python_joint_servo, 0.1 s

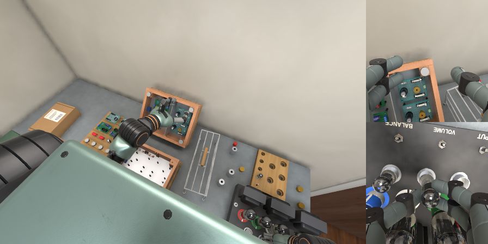R joints -39 27 124 24 -82 -86, 213 -301 934, -1 5 -100, -18 98 5, 9, tips 0 -12 144, 12 14 146, -12 14 146. L joints -26 16 140 14 -44 85, 471 219 1193, 91 -20 -38, -25 -96 -10, 59, tips 0 39 146, 12 -37 147, -12 -37 147. Torso joints 931. Base. Camera 115 31 1681, 51 24 -83, 43 -90 0
right.servo_j([-0.682, 0.463, 2.163, 0.411, -1.431, -1.504])
right.gripper.move(0.009)
right.move_thumb(0.000, -0.012, 0.144)
right.move_index(0.012, 0.014, 0.146)
right.move_middle(-0.012, 0.014, 0.146)
left.servo_j([-0.455, 0.279, 2.438, 0.249, -0.770, 1.483])
left.gripper.move(0.059)
left.move_thumb(0.000, 0.039, 0.146)
left.move_index(0.012, -0.037, 0.147)
left.move_middle(-0.012, -0.037, 0.147)
torso.move(0.931)
base.move(0.000, 0.000, 0.000)

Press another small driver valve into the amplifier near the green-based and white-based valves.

right.servo_j([-0.680, 0.465, 2.166, 0.412, -1.434, -1.502])
right.gripper.move(0.000)
right.move_thumb(0.000, 0.022, 0.120)
right.move_index(0.012, -0.017, 0.129)
right.move_middle(-0.012, -0.016, 0.129)
left.move_index(0.012, -0.038, 0.147)
left.move_middle(-0.012, -0.038, 0.147)
